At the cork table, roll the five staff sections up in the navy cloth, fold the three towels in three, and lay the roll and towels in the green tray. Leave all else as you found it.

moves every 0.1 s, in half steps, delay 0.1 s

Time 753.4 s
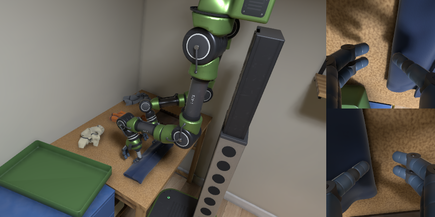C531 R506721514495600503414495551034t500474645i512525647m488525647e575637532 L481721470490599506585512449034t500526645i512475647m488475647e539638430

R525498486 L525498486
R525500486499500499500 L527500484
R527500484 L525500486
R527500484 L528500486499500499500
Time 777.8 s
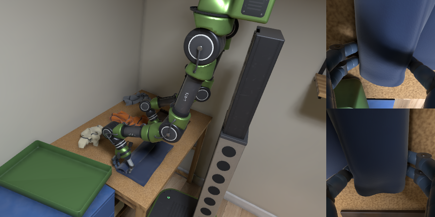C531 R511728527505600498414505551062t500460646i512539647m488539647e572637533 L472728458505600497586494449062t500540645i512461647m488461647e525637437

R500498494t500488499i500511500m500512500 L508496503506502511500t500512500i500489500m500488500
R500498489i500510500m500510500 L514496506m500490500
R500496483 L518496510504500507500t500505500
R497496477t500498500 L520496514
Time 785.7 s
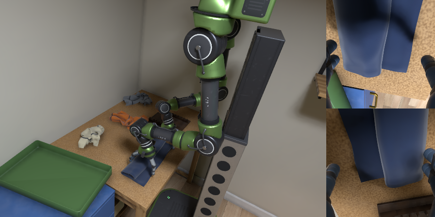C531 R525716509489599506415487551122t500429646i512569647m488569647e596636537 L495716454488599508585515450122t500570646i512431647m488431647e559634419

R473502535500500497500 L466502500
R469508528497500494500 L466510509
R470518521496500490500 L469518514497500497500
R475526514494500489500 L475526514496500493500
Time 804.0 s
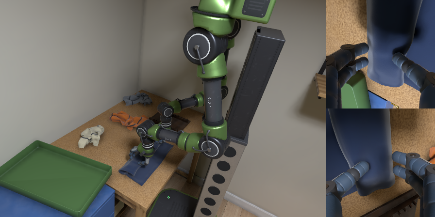C531 R512716512460588524424453545034t500474646i512524647m488525647e597636540 L488717465460588524576547455034t500526645i512475647m488475647e564632413

R501500499
Rt500499499
hold
R500504500 L500504500
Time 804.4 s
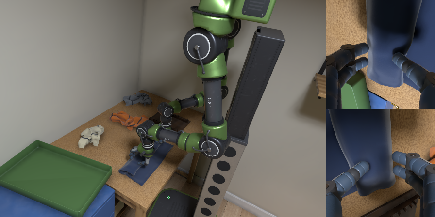C531 R512717512460588524424453545033t500474645i512524647m488525647e597636540 L488717465460588524576547455034t500526645i512475647m488475647e564632413

R500506500 L500506500
R500506500 L500506500
Rt500499501
Rt500499501
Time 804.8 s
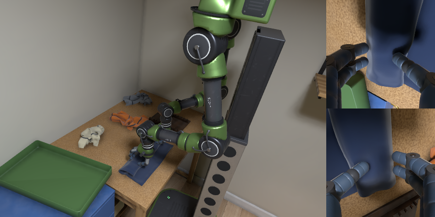C531 R512717512460588524424453545033t500474645i512524647m488525647e597636540 L488718465460588524576547455034t500526645i512475647m488475647e564632413

hold
R501502501t500499501
hold
R501504501t500498501 L501502501
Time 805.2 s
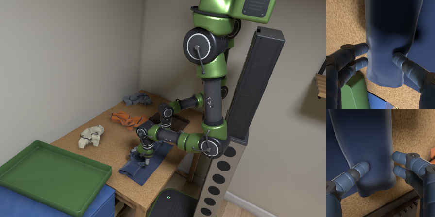C531 R512717512460588524424453545033t500475645i512524647m488525647e597636540 L488718465460588524576547455034t500526645i512475647m488475647e564632413

R501506501 L501506501
R500508500 L501508501
R500508500t500497501
hold
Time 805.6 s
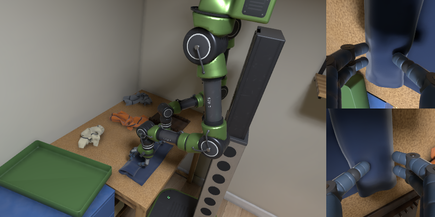C531 R512718512460588524424453545032t500475645i512524647m488525647e597636540 L488718465460588524576547455034t500526645i512475647m488475647e563632413

hold
R501504501t500495501
Rt500494501
Lt500502501
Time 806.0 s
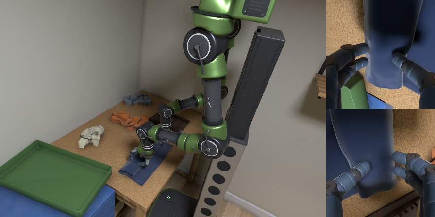C531 R512718512460588524424453545031t500476645i512524647m488525647e596636540 L488719465460588524576547455033t500525645i512475647m488475647e563632413

Rt500493502 L500504500
L500508500
hold
Rt500493502
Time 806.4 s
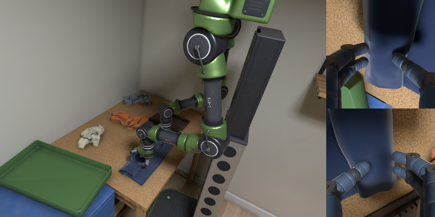C531 R512718512460588524424453545032t500475645i512524647m488525647e597636540 L488719465460588524576547455033t500525646i512475647m488475647e563632413

Rt500493501
Lt500503501
Rt500493501
Rt500493502 Lt500504501
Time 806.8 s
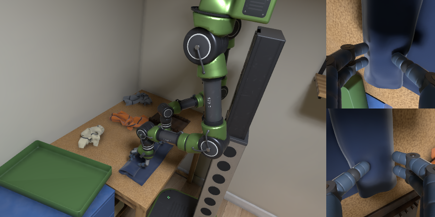C531 R512718512460588524424453545033t500475645i512524647m488525647e597636540 L488719465460588524576547455033t500525645i512475647m488475647e563632413

hold
R499506501t500492502 L496502501
R496506504500500500500 L493502504
R490506507 L489502506500500500500
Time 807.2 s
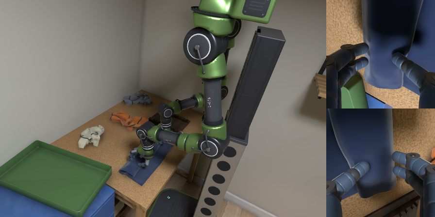C531 R512718512460588524424453545033t500474645i512524647m488525647e596636540 L488719465460588524576547455034t500525646i512475647m488475647e563632413

R486506511 L486502509t500504500
R482506513499500499500 L482504510499500499500
R480506514 L479504513
R480506514 L479502513t500504501
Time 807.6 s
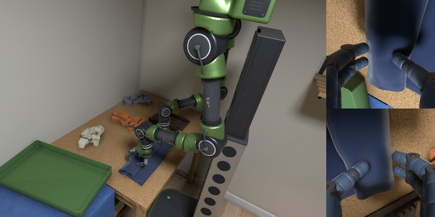C531 R509718513460589523424454545034t500474646i512524647m488525647e595636539 L486719466461589524576546455034t500526645i512475647m488475647e561633415

R480506514501500499500 L479502513499500499500
R482506513 L479502513
R482506513500500497500 L479502513
R480506514t500496500 L479502513t500502501
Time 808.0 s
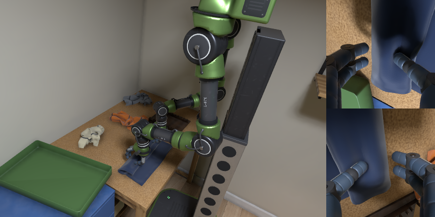C531 R506718516461589523423455545036t500471646i512524647m488525647e593637537 L482720468462589523577545454036t500528645i512475647m488475647e558634417

R480506514t500497500 L479502513500500500500
R482506513t500499500 L479502513499500499500
R482504513500500500500 L479502513t500500501
R480504511t500501500 L479502513
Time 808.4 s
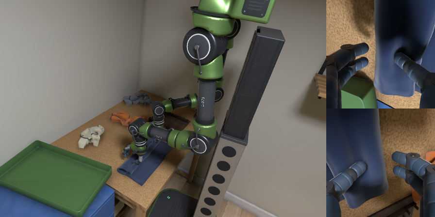C531 R502719518462590523423456546038t500470646i512524647m488525647e590637535 L478720470462590523577544454037t500529646i512475647m488475647e554635419

R480504511t500502500 L479502513t500499500
R480502511 L479502513
R480500511t500502499 L480502511
R483500511t500502499 L483500511
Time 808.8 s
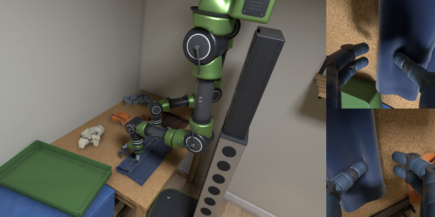C531 R498720520462590522423456546036t500472646i512524647m488525647e586637534 L474720473463590522577543454035t500527646i512475647m488475647e550636423

R486502509t500502499 L484500510t500500499
R490502507t500502500 L490502507
R493500504
hold
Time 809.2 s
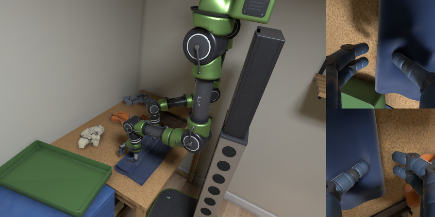C531 R496720521462590522423456546033t500474645i512524647m488525647e585637534 L472720474463590522577543454034t500525645i512475647m488475647e548637424

L500500500t500501501
hold
Lt500502501
Rt500499500
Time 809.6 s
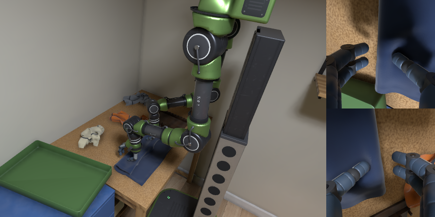C531 R496720522462590523423456546033t500475645i512524647m488525647e584638533 L472720474463590522577544454034t500525645i512475647m488475647e548637424

Rt500496500i500504500m500503500 Lt500505501i500497500m500497500
R503492500t500486500i500512500m500511500 L503492500t500515501i500489500m500489500
R504482501t500475500i500520500m500519500 L504484499t500526500i500481500m500481500
R510468507496498501500t500466498i500525500m500524500 L507474496t500536497i500475500m500475500
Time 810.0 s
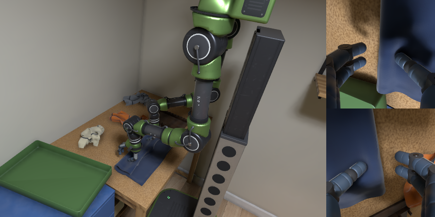C531 R496719522462590523423456546047t500467645i512531647m488531647e585638534 L472720474463590522577544454048t500533646i512469647m488469647e548637424

R520458517492496503500t500460495i500527500m500527500 L513468493499500499500t500541494i500473500m500473500
R537454537484494507500t500472496i500520499m500520499 L517466489497500494500t500535492i500480499m500480499
R555456558479490510500t500493500m500512499 L521468487496500493500t500523493
R565468568476488513500 L520472486494500492500t500510496
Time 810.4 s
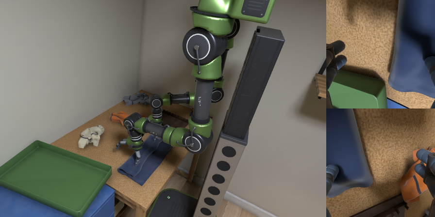C531 R500713525460590516422457546116t500427642i512560647m488560647e590637534 L474715473464591522578542453121t500578640i512440647m488440647e550636423

R564478569475488514500t500508503i500502500 L518476487496500493500t500493503
R554488562476488516500t500506502 L514480489497500494500t500483507m500499500
R546496556476488516500 L511484491497500494500t500483506
R537500551477488517500 L507486493t500489504
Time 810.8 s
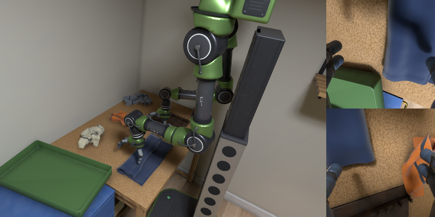C531 R511709538451587496422458547111t500435645i512563647m488563647e605634526 L477710471468593519580537452115t500569644i512438646m488437647e551636422

R533504547477488517500t500501500 L506488494497500497500
R530504544477486517500t500501500 L507490496
R528504542477486517500 L507490496499500499500t500499500
R527504541477486517500 L506492497499500499500
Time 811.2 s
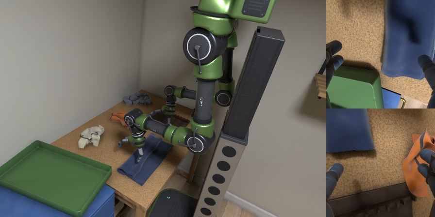C531 R515709544444581482423457547110t500436646i512563647m488563647e604634519 L478709470470594518580535452110t500565646i512438646m488437647e552636422

R527504538477488517500 L504492499
R527506538477486517500 L504494499499500499500
R527506538477486517500 L506494497
R526508537477486517500
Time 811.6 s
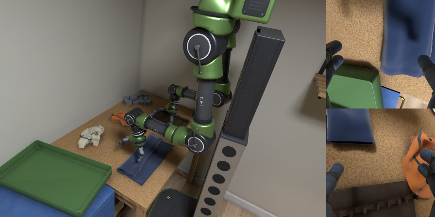C531 R519710551438571467424455547110t500436646i512563647m488563647e596635516 L479707469470594517580534452110t500564645i512438646m488437647e552636421

R526510537479486518500 L504494496
R524512535479486518500
R526512534477486517500 L504496499
R523510531479486516500
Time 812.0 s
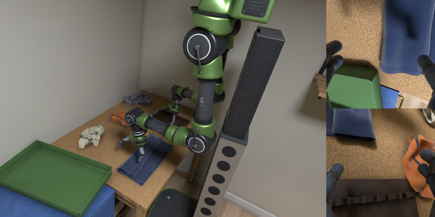C531 R524711557434558453425453547110t500436646i512563647m488563647e587637521 L479707469471594517581534452110t500564645i512438646m488437647e553636421

R520510525483488514500 L503498500
R514508520487490510500 L501498499
R510506513492492506500
R506502506496496504500 L503498497
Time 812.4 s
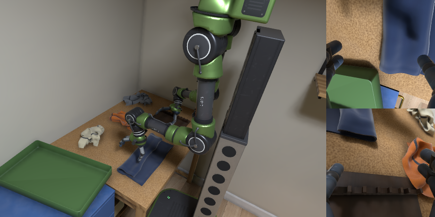C531 R527713561433547443426452547110t500436646i512563647m488563647e581638530 L479706469470594517581534452110t500564645i512438646m488437647e553636421

R504500501499498501500
R501500499
R501500499
hold
hold
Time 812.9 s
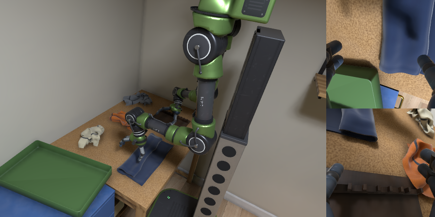C531 R527713561433546441426452546110t500436646i512563647m488563647e580638533 L480706469470594517581534452110t500564645i512438646m488437647e553636421

R500498497501502499500t500507500i500492500m500493500 Lt500492500i500508500m500508500
R500496492503502497500t500512500i500488500m500488500 Lt500488500i500512500m500512500
R497494483507506493500t500512500i500488500m500488500 L503500497t500488500i500512500m500512500
R493492476513508490500t500512500i500488500m500488500 Lt500488500i500512500m500512500
R490490468515510487500t500512500i500488500m500488500 L503500494t500488500i500512500m500512500
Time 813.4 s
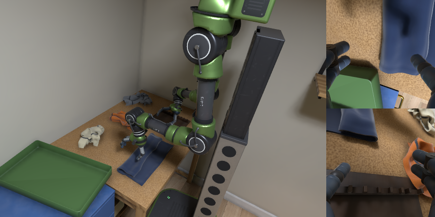C531 R527713560434549444425453547086t500448646i512551647m488551647e581638531 L480706469470594517581534452086t500552646i512449646m488449647e553636421

R490488462518512484500t500512500i500488500m500488500 L504500493t500488500i500512500m500512500
R490486459518512484500t500512500i500488500m500488500 L504502493t500488500i500512500m500512500
R490488459518512484500t500512500i500488500m500488500 L506502494t500488500i500512500m500512500
R488490460518512484500t500504500i500497500m500497500 L507504493t500499500i500501500m500501500
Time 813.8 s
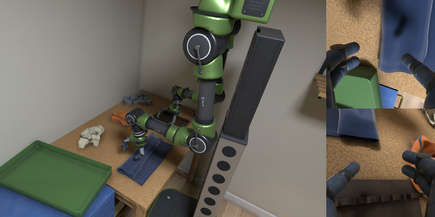C531 R524711554435561454424455547057t500462646i512537647m488537647e587637521 L480707468470594517581534452057t500537646i512464646m488463647e554636420

R490492459520514483500t500504499i500497499m500497499 L507504493t500495499i500504500m500504500
R488492458520514483500t500504500i500497500m500497500 L506504491t500495500i500505500m500505500
R490494456520514486500t500505500i500495500m500495500 L506504491t500495500i500505500m500505500
R488496458520512486500 L506504491t500499500i500501500m500501500
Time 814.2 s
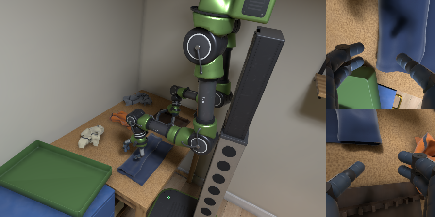C531 R522710546440573468423457547044t500470645i512531646m488531646e599634514 L481707467470594517580534452043t500530645i512470647m488470647e555635420

R491496458520512486500t500503500i500498500m500498500 L506504491t500495499i500504499m500504499
R490496459520510483500t500507498i500495499m500495499 L504506493500500497500t500499500i500501500m500501500
R490498456520510483500t500499500i500499500m500499500 L503506492t500496499i500503499m500503499
R490500456520510483500t500498500 L504508490t500501500i500500501m500500501
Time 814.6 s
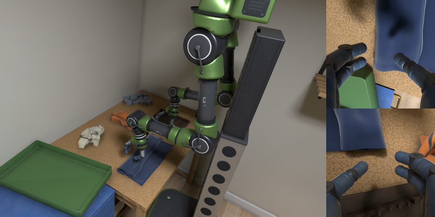C531 R520710540446582482422459547035t500474645i512527646m488527646e608632517 L482709465471594517581533452039t500528645i512472646m488472646e556635420

R490500453520510483500 L506508489
R490500453520510483500 L507510487t500502501
R488500452520510483500 L507512487499498499500
R488502449520510483500 L507514484
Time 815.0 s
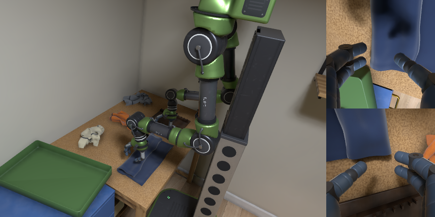C531 R519710532455589495421462547039t500471645i512528646m488528646e612632526 L483710463472594517581533452040t500529645i512472647m488472647e557635420

R488506446518510482500 L508516483499500499500m500500499
R488512443518510482500 L510518479499500499500
R487518439518508482500 L511520477
R491524443515508482500 L511524480499500499500
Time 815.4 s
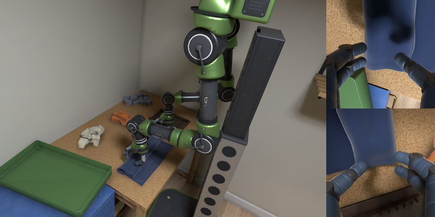C531 R517712524463593507420465548039t500471645i512528646m488528646e608634534 L484713461473595517582532452040t500529646i512472647m488472646e558635420

R494528452513506484500 L511526483499500499500
R497526466508504489500 L511522489
R500522477504502493500 L510518493
R501514490501502496500
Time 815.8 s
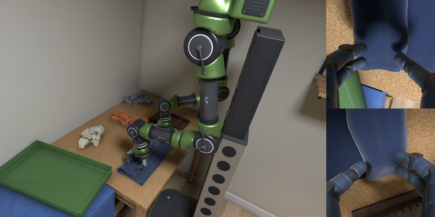C531 R516716516472595516418468548039t500471645i512528646m488528646e598636537 L485717458474595516582531451040t500529646i512472647m488472646e559634420

hold
R501502499
hold
hold
hold
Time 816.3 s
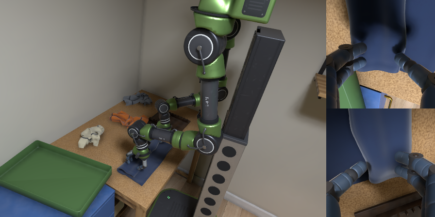C531 R516718516473595516418469549039t500471645i512528646m488528646e596636537 L486718458473595516582531451040t500529646i512472647m488472646e560634420

R503500500t500501500i500499500m500499500 L504500499t500499499i500502499
R504500499501500501500t500504499i500497499m500496499 L507500496t500495499i500504499m500503500
R508502497503500506500t500501500i500499500m500499500 L516502493t500497500i500504500
R510504496506500508500t500504499i500496499m500496499 L521504487t500498500i500502500m500501500
R511508494506500511500t500500501i500500501m500500501 L525508486501500501500t500494499i500505499m500505499
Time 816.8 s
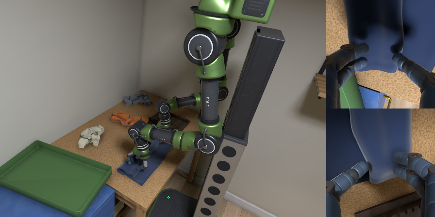C531 R517718515471594518419466548035t500474645i512526646m488526646e598636538 L488718457474595516582531451034t500526645i512476647m488474646e561634419

R513512493506500511500t500504500i500497500m500497500 L524512487t500499500i500501500m500501500
R510516493507500513500t500500501i500500501m500500501 L518518490t500496499i500504499m500504499
R507520496507498513500t500499500m500501500 L513522493500500503500t500502501i500498501m500500501
R504524499507498513500 L507526496501500504500
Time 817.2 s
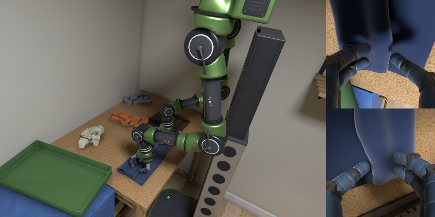C531 R518720514465591521421460547032t500475645i512525646m488524646e600635540 L491721455473595516582532452028t500523644i512478646m488477646e564633418

R503524500506500511500t500498500 L503528497
R503520500 L501524499i500499500
R501516499503500506500 L500518500501500501500
hold
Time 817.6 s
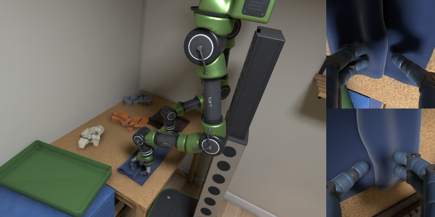C531 R518724514460589524424453545035t500473645i512526647m488527646e600635541 L491725454471594517581533452032t500525646i512475647m488476647e564633418

Rm500498500
Li500503500
hold
R503502500t500502500i500497499
Rt500506499i500494499m500495499 Li500504499
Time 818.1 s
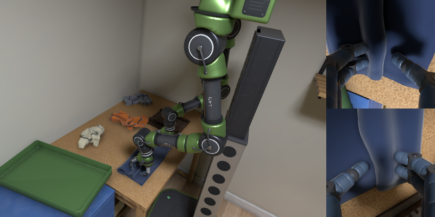C531 R518725514459588525424452544037t500473645i512527647m488528647e600635542 L491726455471594518581534452033t500525646i512474647m488476647e564633418

Rt500510497i500491498m500492498
Rt500498500i500499500m500497500 Li500504499
hold
hold
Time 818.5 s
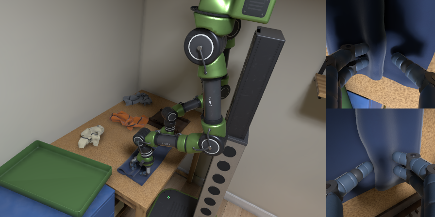C531 R518724514459588524424452544031t500478644i512525646m488526646e600635542 L491726455471594518581534452032t500525646i512475646m488476647e564633418

Rt500497501
Rt500500501i500498500 Lt500498500i500504500m500502500
R500502500501500501500t500504501i500495500m500494500 L500500500501500504500t500495500i500505500m500505500
R499502501504500507500 L499500501504500507500m500505500
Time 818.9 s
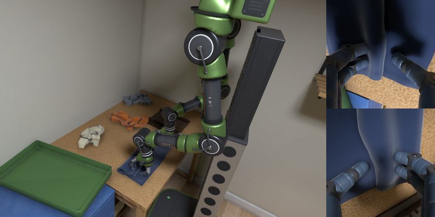C531 R518725514459588525424452544036t500474646i512527647m488527647e600635542 L491726454471594518581534452030t500524646i512476647m488477647e564633418

R497502503506500511500t500506500i500495500 L497500503504500510500t500495500i500506500m500505500
R497502503507500513500t500506500i500494500m500494500 L497500503506500511500t500495500m500506500
R497500503t500506500i500494500m500494500 L496500501506500508500t500495500i500506500m500506500
R497500503503500506500t500506500i500494500m500494500 L496500501504500507500t500495500i500506500m500506500
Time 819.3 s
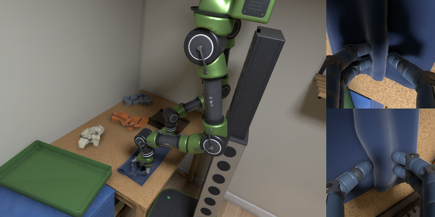C531 R517724515453584528428445543025t500481646i512523647m488524647e601635544 L491726455466592520579540453019t500517646i512479647m488483647e566632417

R496498504499500499500t500506499i500494499m500493499 L494498503t500495500i500506500m500506500
R496496504496500493500t500506499i500493499m500493499 L494498503499500499500t500494500i500507499m500507499
R494494506493500487500t500502499i500493499m500497499 L493496504t500498500i500508499m500507499
R493494504491500486500i500493499 L492496506497500494500t500499499i500508499m500508499
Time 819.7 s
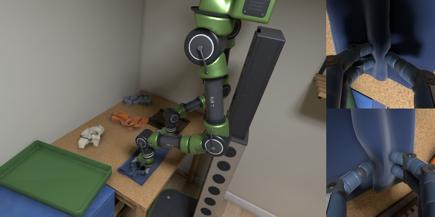C531 R517724515454584527427446543019t500484646i512520648m488522648e601635542 L490725455464591521578542454013t500514647i512482648m488487648e566632417

R493494504491500486500t500507497i500494498m500493498 L493496504497500494500i500508499
R493494504491500486500t500516494i500488496m500487496 L493498504496500493500i500508499m500508499
R494494503494500489500t500523489i500483492m500482493 L494498503i500508499m500508499
Ri500484494m500484494 Li500509498m500508498
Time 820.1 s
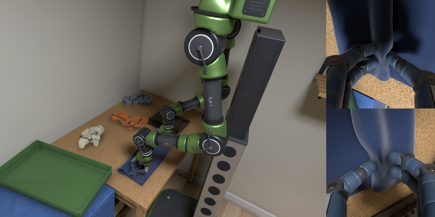C531 R516723516460589523424454545011t500488644i512516647m488518646e600635540 L489725456467592520579539453011t500516646i512487648m488491648e564633418

R499500501t500513493 Li500506498m500508498
Rt500512494 Lt500491496i500508496m500508496
Lt500483493i500514494m500514493
Lt500476489i500519491m500519490
